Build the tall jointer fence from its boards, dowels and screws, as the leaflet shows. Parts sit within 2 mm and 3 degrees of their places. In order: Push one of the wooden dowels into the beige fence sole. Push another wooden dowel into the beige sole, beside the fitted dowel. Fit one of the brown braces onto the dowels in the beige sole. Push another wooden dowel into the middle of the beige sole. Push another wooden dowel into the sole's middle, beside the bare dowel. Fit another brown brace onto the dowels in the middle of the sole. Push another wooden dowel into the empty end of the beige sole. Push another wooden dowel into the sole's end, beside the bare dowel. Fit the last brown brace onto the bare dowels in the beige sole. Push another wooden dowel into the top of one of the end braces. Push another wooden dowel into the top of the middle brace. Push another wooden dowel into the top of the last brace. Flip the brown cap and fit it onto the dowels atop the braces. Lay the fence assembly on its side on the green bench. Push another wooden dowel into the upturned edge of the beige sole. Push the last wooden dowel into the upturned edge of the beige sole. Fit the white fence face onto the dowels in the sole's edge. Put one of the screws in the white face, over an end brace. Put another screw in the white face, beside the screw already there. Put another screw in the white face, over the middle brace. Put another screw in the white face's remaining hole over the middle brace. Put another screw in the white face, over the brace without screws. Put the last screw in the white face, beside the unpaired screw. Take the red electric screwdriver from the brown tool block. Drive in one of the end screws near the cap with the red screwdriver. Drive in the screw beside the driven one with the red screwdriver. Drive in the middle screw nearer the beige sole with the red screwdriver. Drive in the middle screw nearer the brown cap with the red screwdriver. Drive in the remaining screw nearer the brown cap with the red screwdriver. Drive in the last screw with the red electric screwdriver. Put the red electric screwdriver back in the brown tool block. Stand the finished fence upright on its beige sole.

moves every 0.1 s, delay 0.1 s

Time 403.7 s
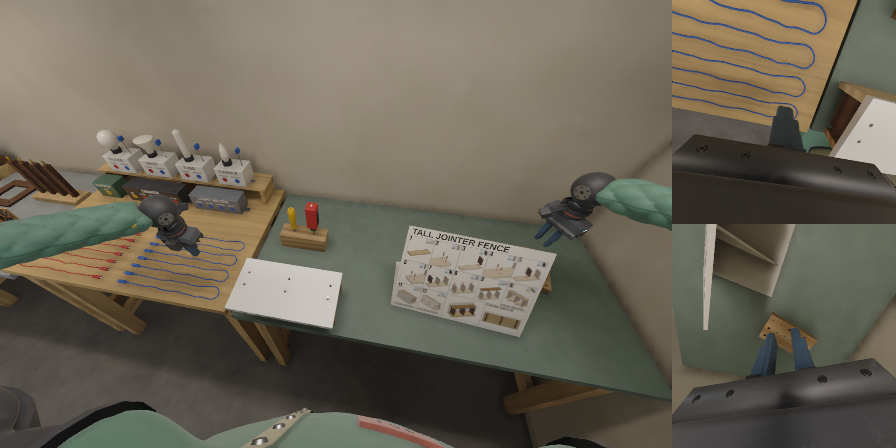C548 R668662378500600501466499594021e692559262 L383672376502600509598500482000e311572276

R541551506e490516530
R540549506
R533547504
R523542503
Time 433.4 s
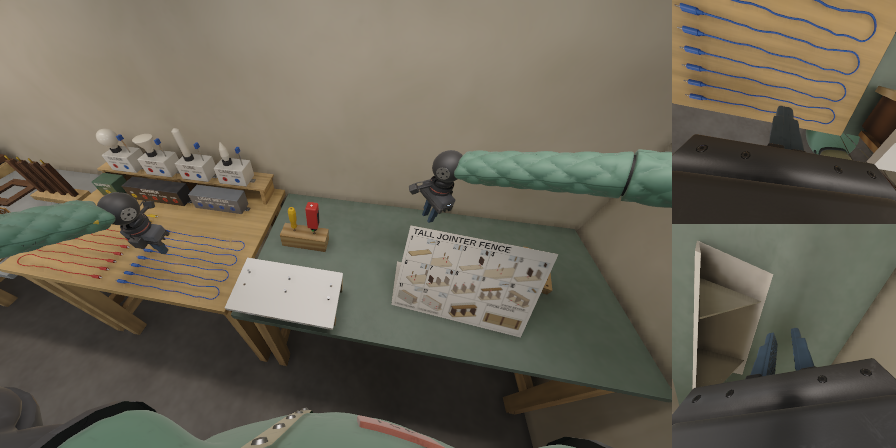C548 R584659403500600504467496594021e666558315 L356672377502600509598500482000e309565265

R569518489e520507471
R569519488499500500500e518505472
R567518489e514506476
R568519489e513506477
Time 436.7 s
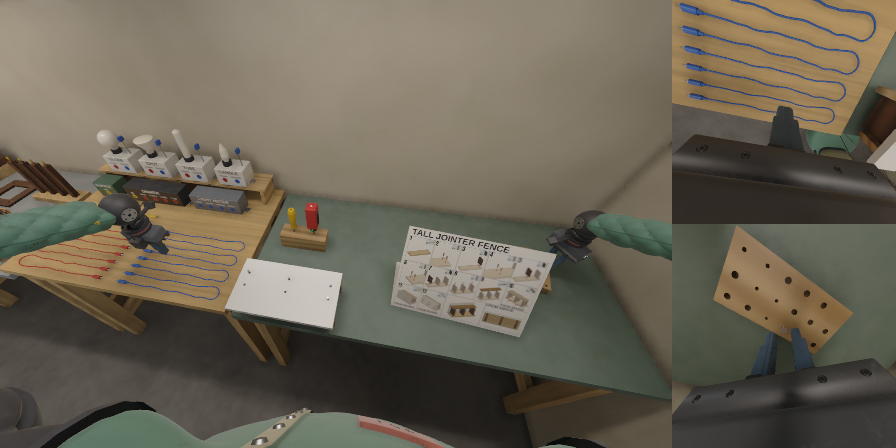C548 R702702386500600501466500594021e683575283 L356673377502600509598500482000e308565266

R499510499
R499508498e493506513
R500504498e494505511
R500500499
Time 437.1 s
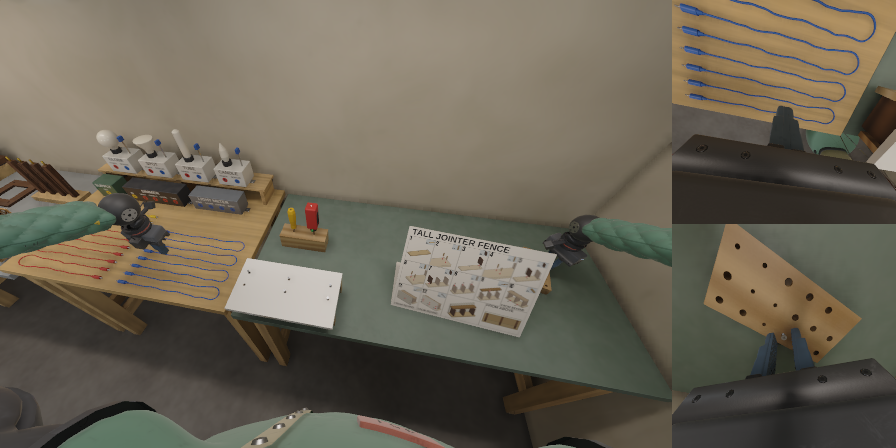C548 R702707386500600500466500594021e682577285 L356673377502600509598500482000e308565266

hold
R500498499500500500479
R500498499 L500499499
hold
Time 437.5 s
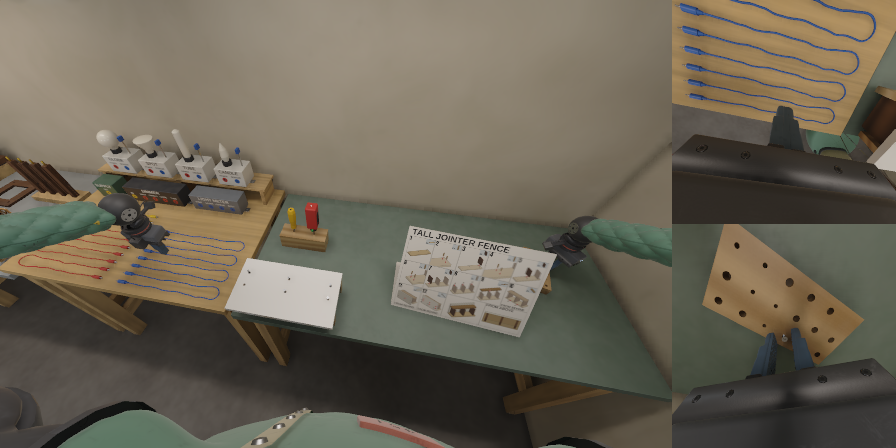C548 R702708386500600501466500594021e682577285 L356673377502600509598500482000e308565266

hold
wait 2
R500491499
R500482499
R500477498
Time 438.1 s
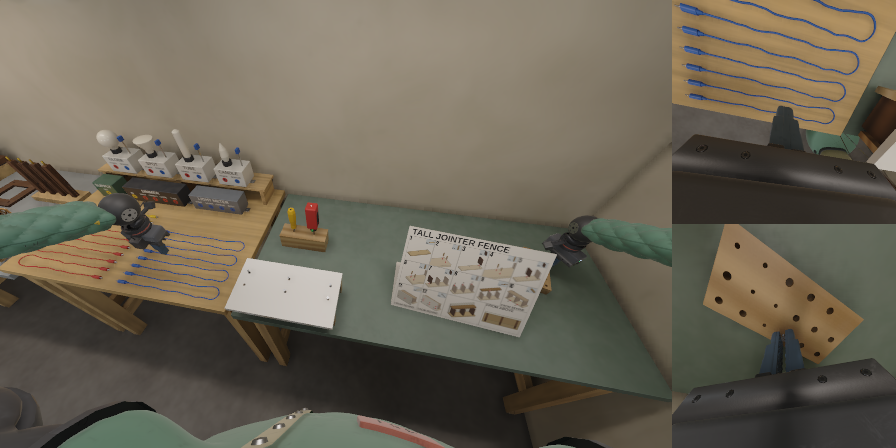C548 R702706386500600500466500594006e683576283 L356673377502600509598500482000e308565266

R499477498
R498478499
R495478500
R483480501e500490504
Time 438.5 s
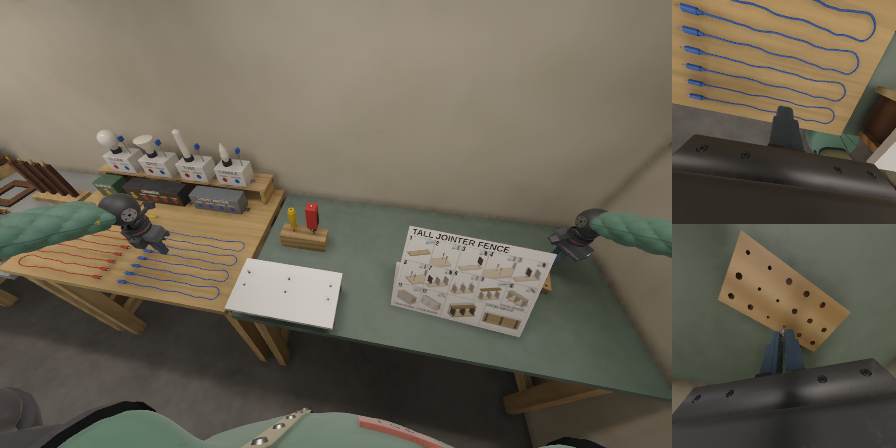C548 R702698386500600501466499594006e685573281 L356673377502600509598500482000e308565266

R469482502
R456480505
R446479505
R438477506501500500500e498492507
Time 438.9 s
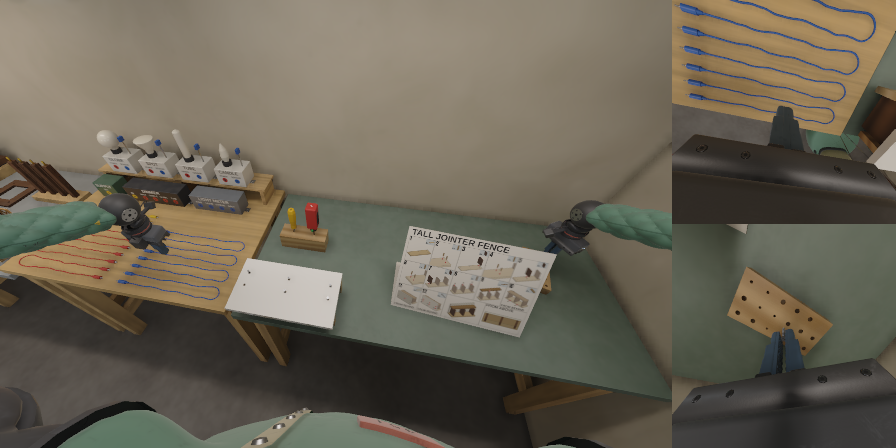C548 R688689388500600501466499594006e686567279 L356673377502600509598500482000e308565266

R435476506e496492513
R434475506e494493517
R434476506e493494518
R435477506e491496522
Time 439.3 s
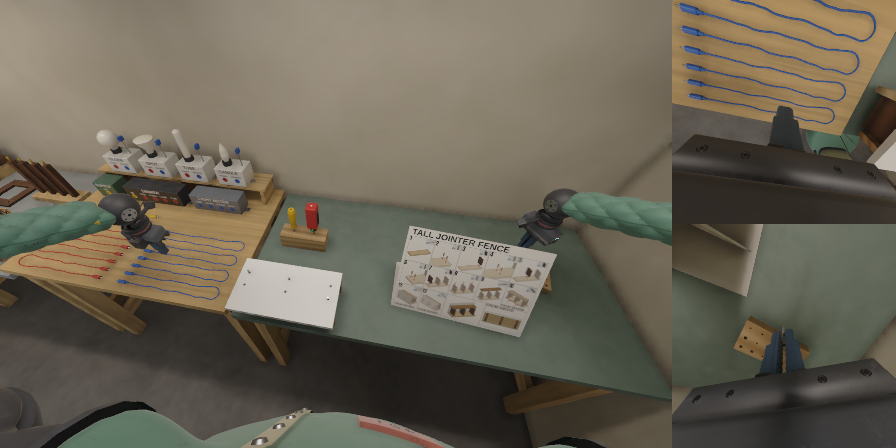C548 R661680391501600502466499594006e686563282 L356673377502600509598500482000e308565266

R435477506e490497523
R434475507501500500500e488497526
R436477506e486498529
R435477507e484496532
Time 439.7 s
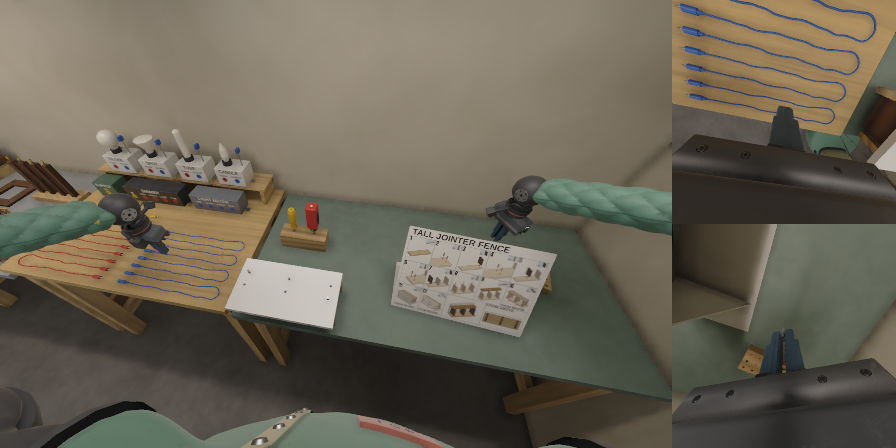C548 R637672393501600502467498594006e684561287 L356673377502600509598500482000e309565266

R435477506e482497534
R436476507501500501500e481496534
R436477506e477496538
R437477506e475495539
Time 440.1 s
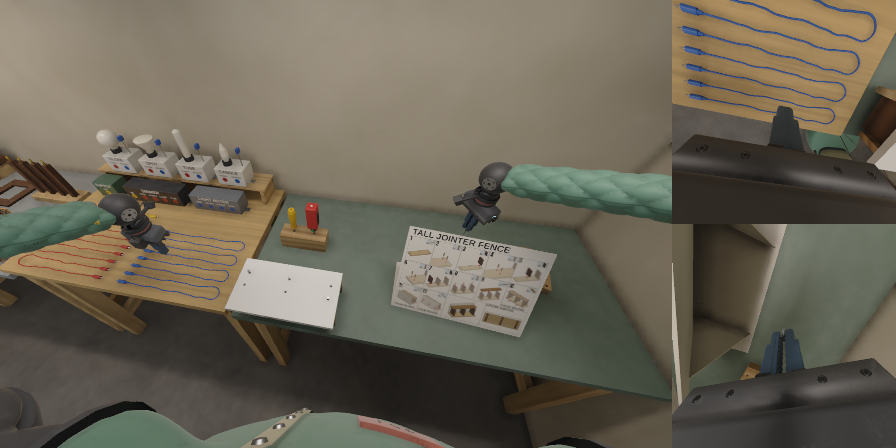C548 R610662396501600503467497594006e678558298 L356673377502600509598500482000e309565266

R435476505
R435479503501500500500
R439482501e469498538
R462489500
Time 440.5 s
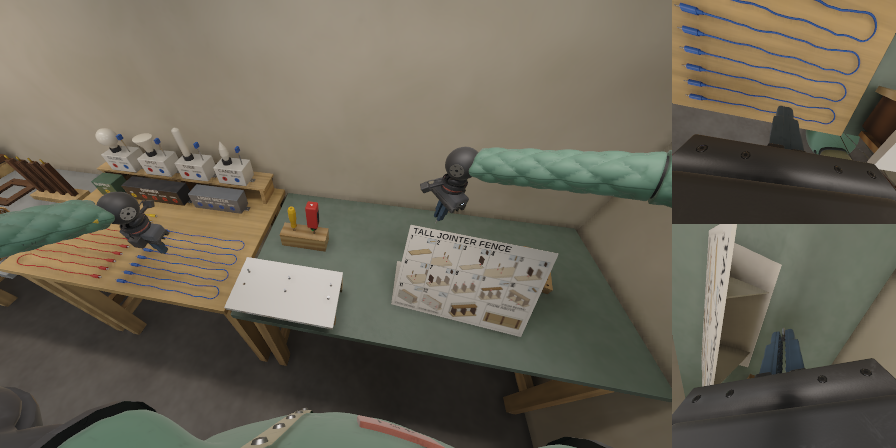C548 R579651399501600504466496594006e666555316 L356672377502600509598500482000e309564266

hold
R502501498
hold
hold
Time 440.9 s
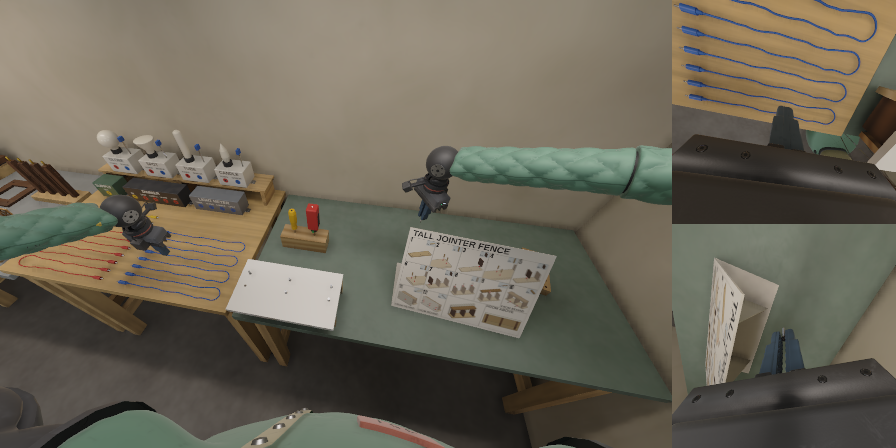C548 R573652399501600504467496594006e665557317 L357674377502600509598500482000e310566266

hold
hold
R501499498
R502499498
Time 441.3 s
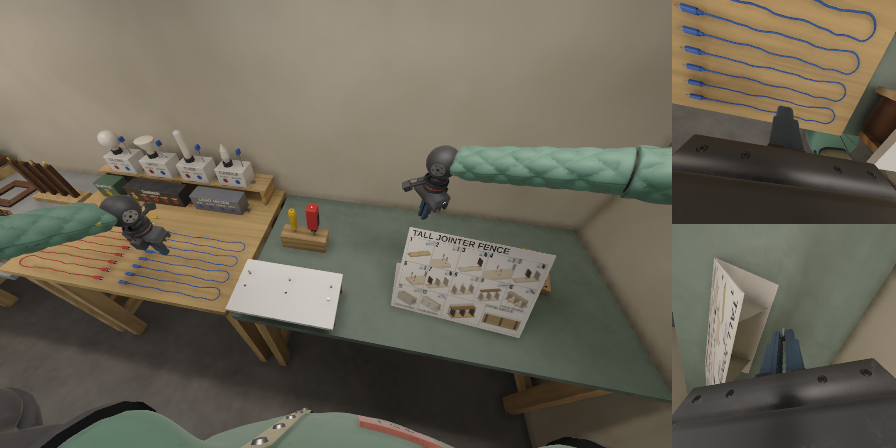C548 R573652399501600504466496594006e664557318 L356674377502600509598500482000e309566266

hold
hold
hold
R473496497
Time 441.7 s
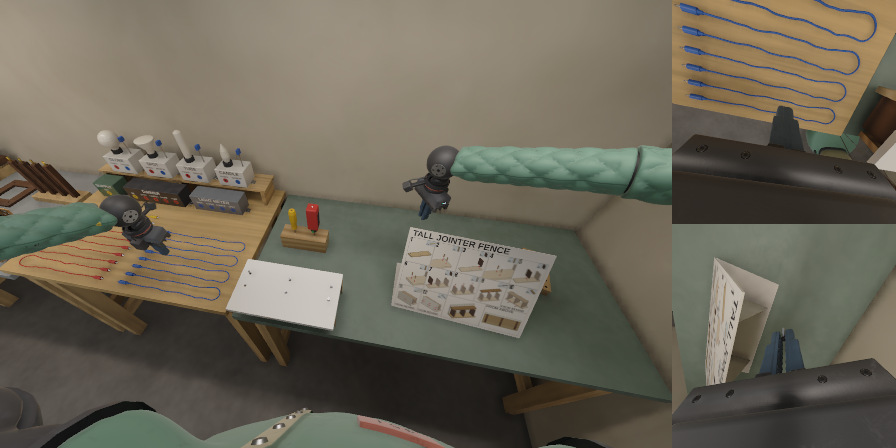C548 R573652399501600504466496594006e665557317 L357674377502600509598500482000e309566266

R445493494e467502535
R430493491501500499500e458502542
R431496488e459505538
R433501483e459508535
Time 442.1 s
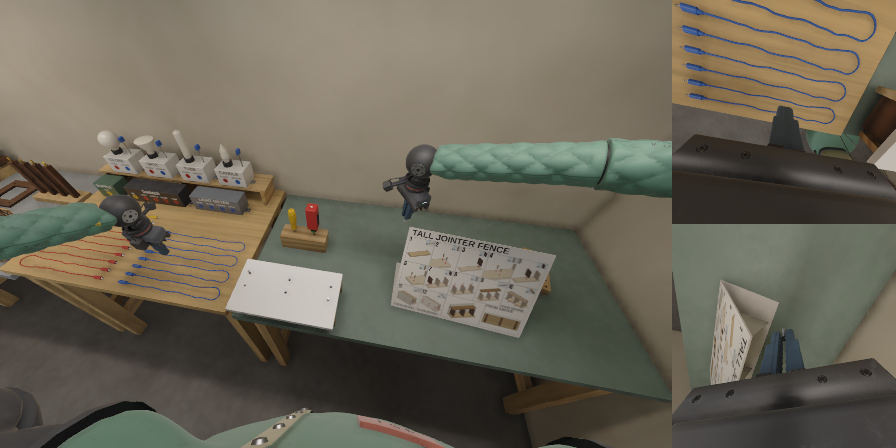C548 R551650396502600505467496594006e651557331 L356675377502600509598500482000e309566266

R435506478e456512534
R438508477e455514532
R436510476501500501500e451515532
R436511476e447516531
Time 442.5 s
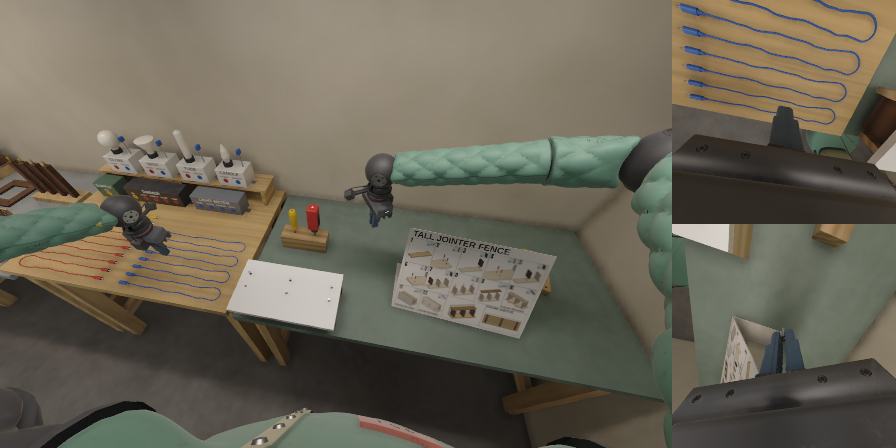C548 R528653389502600505467496594006e640560340 L357675377502600509598500482000e310566266

R436510475501500500500e446515529
R436510475e443516527
R436510476e442517524
R438510476e440518521
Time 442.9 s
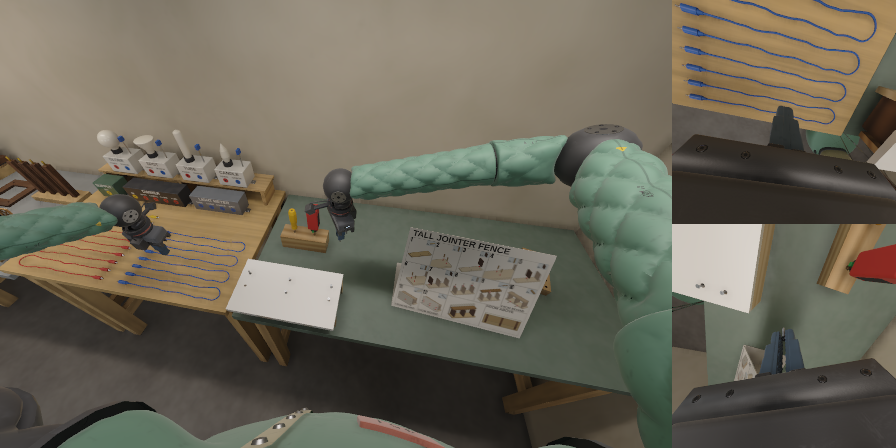C548 R497658378502600506467495594006e613567354 L357674377502600509598500482000e310565266

R438511475501500500500e439520518
R437511475e435518516
R438510476
R437510476501499501500
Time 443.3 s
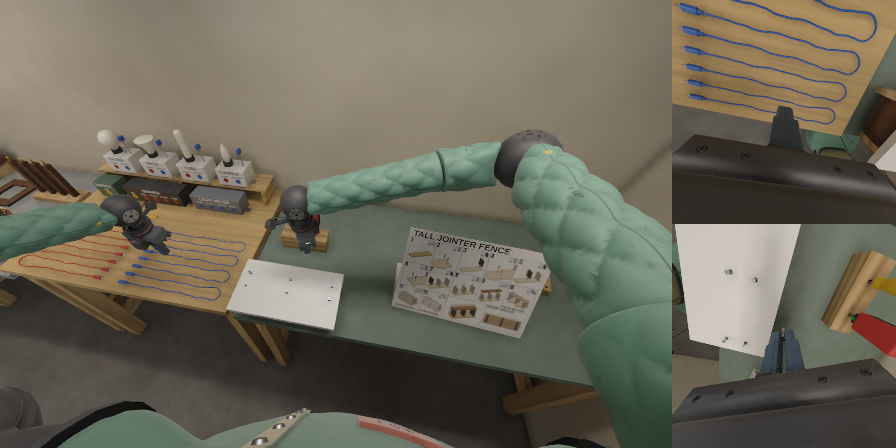C548 R474662370502600507467494594006e595572359 L357674377502600509598500482000e310565266

R438510477
R438510476501500500500e433517502
R440509477e433515499
R446509479e440515496
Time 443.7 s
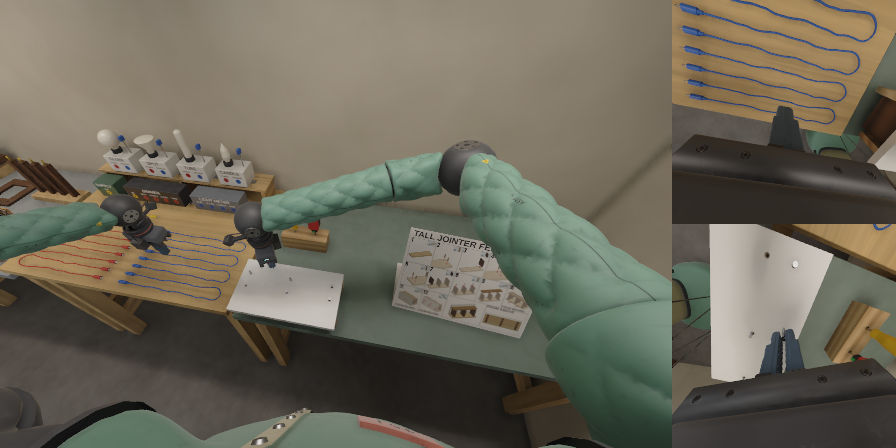C548 R444668359502600508466493594006e562580361 L358674377502600509598500482000e311566266

R454511482501500501500e449518493
R470514489e464516493
R487516495e479514494
R498511498
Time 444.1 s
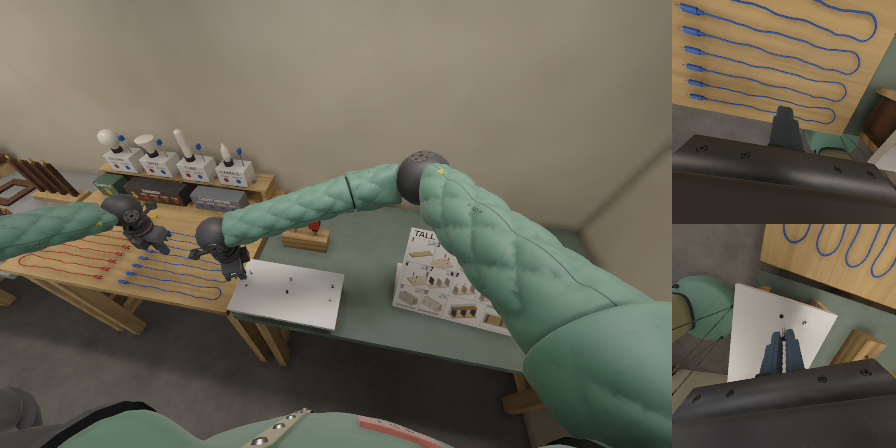C548 R428674353502600509466493594006e549585359 L359674377502600509598500482000e312566266

R501503499
R501499499
hold
hold
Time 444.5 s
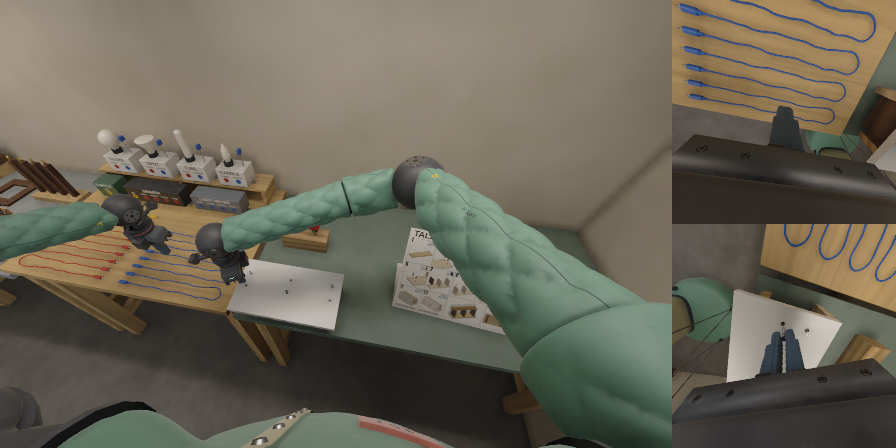C548 R427676353502600509467492594006e548586359 L358674377502600509598500482000e311566266

hold
hold
hold
hold
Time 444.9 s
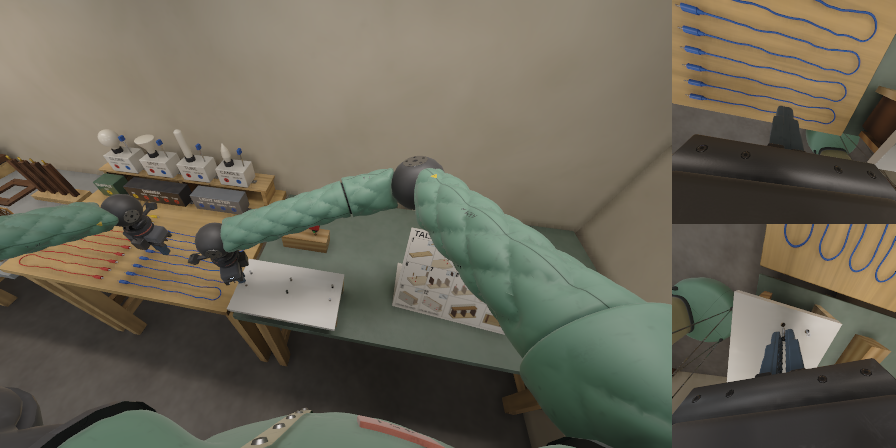C548 R427676353502600509466492594006e548586359 L358674377502600509598500482000e311566266

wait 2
R502498499
hold
R501498499
hold
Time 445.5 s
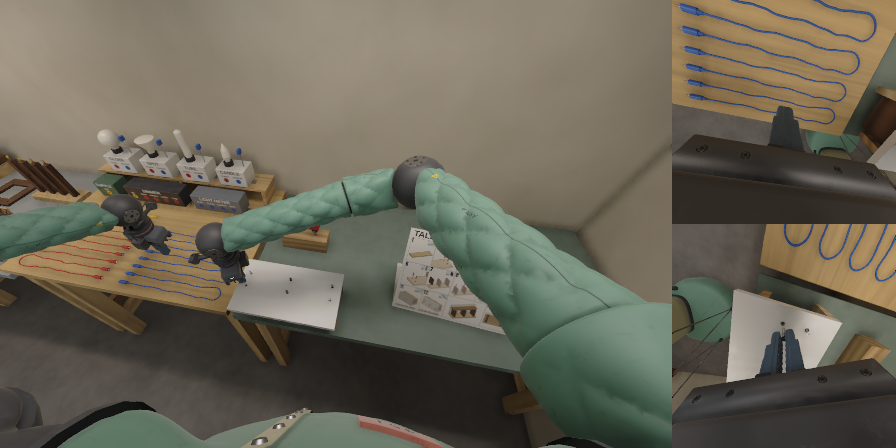C548 R427676353502600509466492594006e548586359 L358674377502600509598500482000e311566266

hold
R501502498
R501506498
R501508499
R501508499
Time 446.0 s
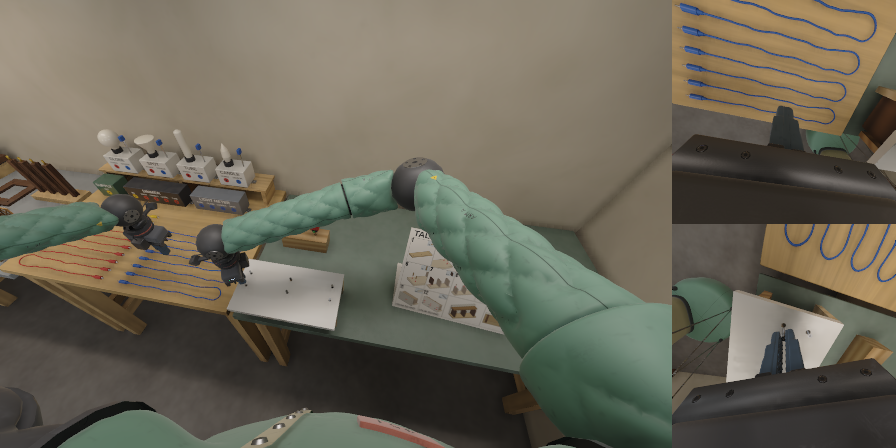C548 R427679353502600509466492594006e548587359 L358674377502600509598500482000e311566266

R501508499
R501507500
hold
R501500499
